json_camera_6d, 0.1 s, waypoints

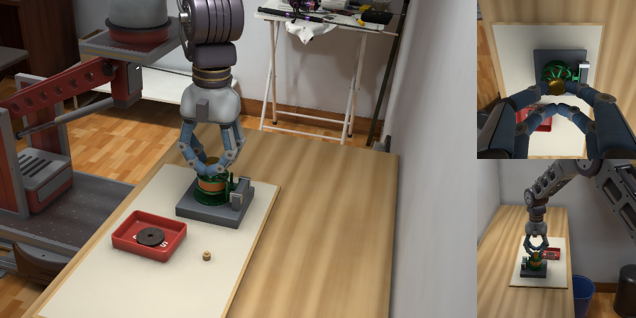R -49 8 878, -4 86 51, 96 17 -20, 21, tips 18 -18 147, 18 19 147, -18 6 142, -18 -6 142. Base. Camera 561, 4 -86 -51
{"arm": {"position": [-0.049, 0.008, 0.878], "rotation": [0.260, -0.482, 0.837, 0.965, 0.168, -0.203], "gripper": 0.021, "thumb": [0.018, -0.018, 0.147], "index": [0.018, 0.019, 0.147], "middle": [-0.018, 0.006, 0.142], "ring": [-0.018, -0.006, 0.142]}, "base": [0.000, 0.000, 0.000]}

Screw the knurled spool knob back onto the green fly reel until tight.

{"arm": {"position": [-0.059, 0.004, 0.884], "rotation": [0.854, -0.234, 0.465, 0.519, 0.454, -0.725], "gripper": 0.006, "thumb": [0.018, -0.004, 0.141], "index": [0.018, -0.002, 0.138], "middle": [-0.018, 0.001, 0.139], "ring": [-0.018, 0.001, 0.139]}, "base": [0.000, 0.000, 0.001]}
